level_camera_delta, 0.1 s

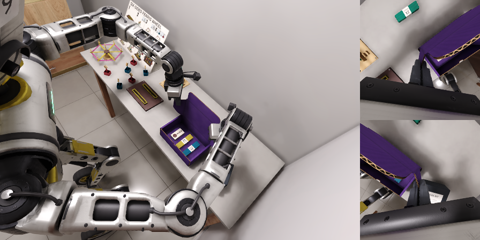R 216 627 331, -1 98 21, 100 0 3, 2. L 64 626 506, 21 98 -3, -15 0 -99, 2. Base. Camera 783, 9 83 55, 99 -11 0

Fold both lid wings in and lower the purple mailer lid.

R495500501500520500498 L499501495500481500498
